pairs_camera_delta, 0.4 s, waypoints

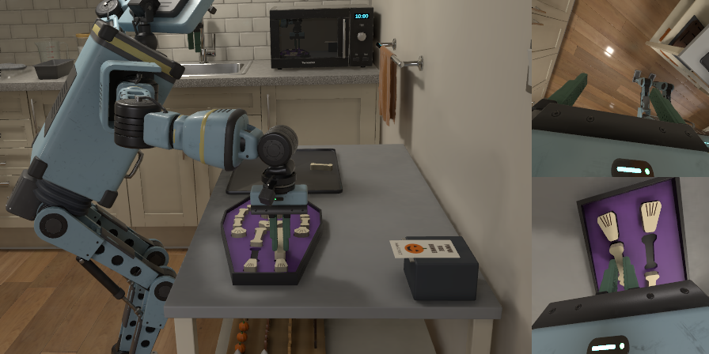R 30 137 1232, 3 95 31, -100 1 6, 11. L -269 -487 2272, 3 95 31, 32 29 -90, 110. Base. Camera 555, -3 -95 -31

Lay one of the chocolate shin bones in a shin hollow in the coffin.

R: position x=+0 y=+9 z=+3 rotation rx=-0.1 ry=-0.3 rz=-0.2 grip=-3 | L: position x=+0 y=+0 z=+0 | base forward=+0 left=+0 turn_left=+0.0
